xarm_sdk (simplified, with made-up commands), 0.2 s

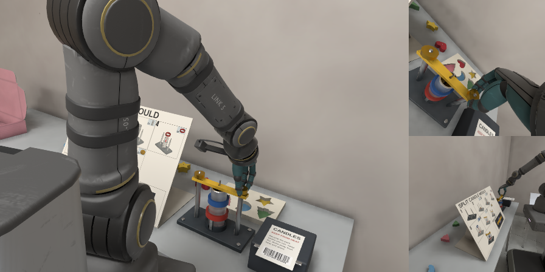R 376 -148 947, 0 0 -100, 96 -27 0, 20, tips 9 22 104, 17 54 105, 4 55 105. Base. Camera -250 -199 1313, 91 22 -36, 26 -96 7
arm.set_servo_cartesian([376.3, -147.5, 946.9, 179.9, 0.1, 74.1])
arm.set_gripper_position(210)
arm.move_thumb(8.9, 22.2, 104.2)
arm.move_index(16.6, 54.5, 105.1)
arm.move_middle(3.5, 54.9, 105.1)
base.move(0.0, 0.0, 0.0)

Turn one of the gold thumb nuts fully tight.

arm.set_servo_cartesian([376.1, -149.1, 946.7, 179.9, 0.1, 67.1])
arm.set_gripper_position(53)
arm.move_thumb(17.9, 51.4, 92.1)
arm.move_index(16.5, 34.8, 97.3)
arm.move_middle(3.9, 44.3, 101.1)
base.move(-0.2, -0.1, 0.0)
